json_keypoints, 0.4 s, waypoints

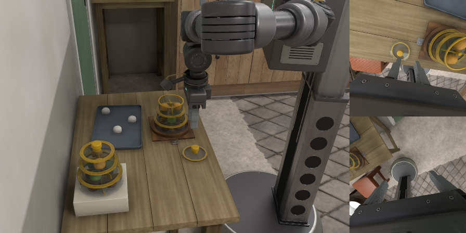R 352 -160 333, 0 0 -100, 0 -100 0, 110. L 358 336 109, 0 -1 -100, 20 -98 1, 35. Base. Camera 349 1200 687, 6 -83 -55, -100 -9 2
{"right": {"points": [351.8, -160.0, 453.3, 351.9, -94.7, 333.5, 351.9, -224.7, 333.2]}, "left": {"points": [357.3, 336.6, 228.7, 363.4, 308.9, 108.9, 352.3, 362.7, 108.5]}, "base": [0.0, 0.0, 0.000]}

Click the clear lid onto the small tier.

{"right": {"points": [351.9, -160.6, 453.1, 352.0, -95.3, 333.2, 352.0, -225.3, 333.0]}, "left": {"points": [343.0, 362.8, 174.9, 348.6, 335.2, 55.0, 338.3, 389.2, 54.7]}}
